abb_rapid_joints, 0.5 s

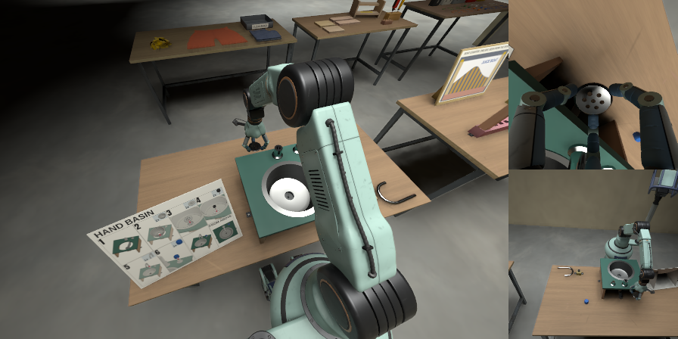R joints -3 41 80 0 52 69, 575 33 175, 0 0 -100, 42 -91 0, 54, tips 0 -35 146, 30 17 146, -31 18 146. Torso joints 285. Base. Camera 41 190 784, 54 -16 -83, -28 -96 0
MoveAbsJ [-3.2,41.0,80.3,-0.4,51.5,68.8], vmax, fine, tool0;
g_MoveTo 54.4;
Set_thumb [0.0,-35.0,146.3];
Set_index [30.4,17.5,146.2];
Set_middle [-30.7,17.8,146.2];
Set_torso [284.9];
Set_base [0.0,0.0,0.0];

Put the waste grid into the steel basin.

MoveAbsJ [-0.6,23.6,97.1,0.3,52.6,59.5], vmax, fine, tool0;
g_MoveTo 39.9;
Set_thumb [0.0,-29.7,145.2];
Set_index [24.4,14.0,144.6];
Set_middle [-24.5,14.4,144.6];
Set_base [0.0,-0.2,0.0];
